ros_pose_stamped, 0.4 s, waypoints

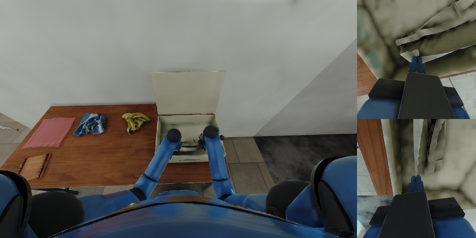R 422 -180 126, 9 0 -100, 96 25 9, 1. L 424 7 126, 14 0 -99, -50 -86 -7, 2. Base. Camera 104 -3 874, 60 -2 -80, -4 -100 0
right_pose: {position: {x: 0.4220, y: -0.1797, z: 0.1263}, orientation: {x: 0.610, y: 0.791, z: 0.028, w: 0.033}}
right_gripper: {position: 0.0008}
left_pose: {position: {x: 0.4235, y: 0.0074, z: 0.1260}, orientation: {x: -0.963, y: 0.259, z: -0.070, w: 0.017}}
left_gripper: {position: 0.0018}
base: {forward: 0.0000, left: 0.0000, turn_left: 0.000}

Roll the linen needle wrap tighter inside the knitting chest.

right_pose: {position: {x: 0.4240, y: -0.1798, z: 0.1283}, orientation: {x: 0.610, y: 0.791, z: 0.028, w: 0.034}}
right_gripper: {position: 0.0005}
left_pose: {position: {x: 0.4255, y: 0.0073, z: 0.1280}, orientation: {x: -0.963, y: 0.260, z: -0.070, w: 0.017}}
left_gripper: {position: 0.0009}
base: {forward: 0.0000, left: -0.0002, turn_left: 0.000}
